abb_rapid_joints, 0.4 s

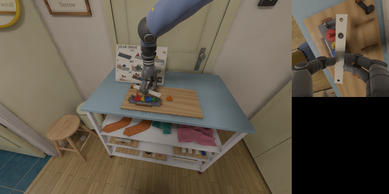R joints 136 1 -131 107 -42 35 -145, 675 100 99, -1 -3 -100, 93 -38 0, 19, tips 0 -23 159, 15 18 160, -15 18 160. Torso joints 562. Base. Camera 139 14 526, 74 14 -66, 19 -98 0
MoveAbsJ [135.6,1.3,-131.1,106.7,-42.2,34.6,-145.2], vmax, fine, tool0;
g_MoveTo 18.7;
Set_thumb [0.0,-22.9,159.4];
Set_index [15.2,18.1,160.2];
Set_middle [-15.2,18.5,160.0];
Set_torso [562.5];
Set_base [0.0,0.0,0.0];

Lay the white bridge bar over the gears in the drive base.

MoveAbsJ [136.9,0.2,-132.5,107.6,-38.9,34.0,-160.3], vmax, fine, tool0;
g_MoveTo 3.9;
Set_thumb [0.0,-15.6,155.7];
Set_index [15.2,12.8,158.1];
Set_middle [-15.2,14.4,157.9];
